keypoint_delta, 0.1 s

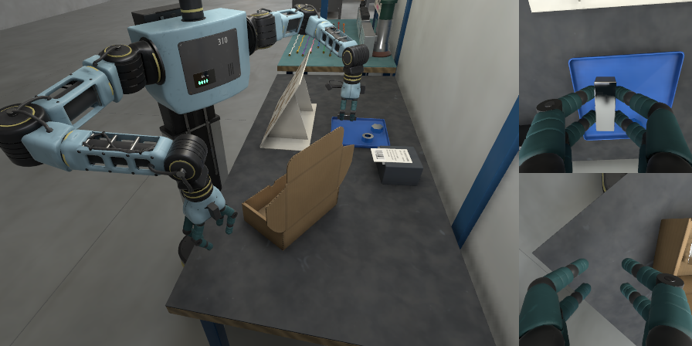R -136 515 443, 6 100 6, 74 -9 67, 40, tips 19 -28 131, 19 28 131, -19 28 131, -19 -28 131. L 305 534 1014, 0 100 0, 29 0 96, 17, tips 18 16 130, 19 -17 130, -19 -17 130, -19 17 130. Base. Camera 1435, -4 62 79, 100 6 0

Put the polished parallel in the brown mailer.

R500500500503500503496501496t500500500i500500500m500500500r500500500 L482489468497499486503499514t501473485i500540474m500539475r500462475 B500500500
